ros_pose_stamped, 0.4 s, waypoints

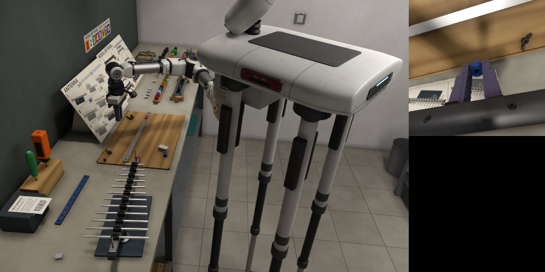R 717 183 135, 1 1 -100, -57 82 0, 17. Base. Camera -476 970 917, 55 -64 -53, -74 -67 4
pose: {position: {x: 0.7170, y: 0.1833, z: 0.1349}, orientation: {x: -0.300, y: 0.954, z: 0.002, w: 0.004}}
gripper: {position: 0.0169}
base: {forward: 0.0000, left: 0.0000, turn_left: 0.000}

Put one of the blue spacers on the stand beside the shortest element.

pose: {position: {x: 0.6207, y: 0.2953, z: 0.1606}, orientation: {x: -0.289, y: 0.957, z: 0.005, w: 0.002}}
gripper: {position: 0.0000}
